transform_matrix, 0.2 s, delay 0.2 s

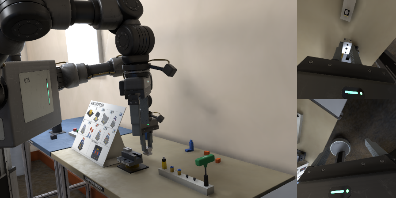R 562 -293 332, 0 0 -100, 0 -100 0, 110. L 477 245 108, 1 0 -100, -67 -74 -1, 24. Base. Camera 704 -1038 500, -16 98 -14, 99 15 -7
right matrix: 1.000 0.000 -0.001 0.562 0.000 -1.000 0.000 -0.293 -0.001 0.000 -1.000 0.332; gripper: 0.110
left matrix: 0.742 -0.670 0.005 0.477 -0.670 -0.742 0.003 0.245 0.002 -0.006 -1.000 0.108; gripper: 0.024
base: 0.000 0.000 0.000

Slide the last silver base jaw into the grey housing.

right matrix: 1.000 0.000 0.000 0.561 0.000 -1.000 0.000 -0.293 0.000 0.000 -1.000 0.332
left matrix: 0.706 -0.708 -0.004 0.452 -0.708 -0.706 -0.003 0.235 -0.001 0.005 -1.000 0.087; gripper: 0.000
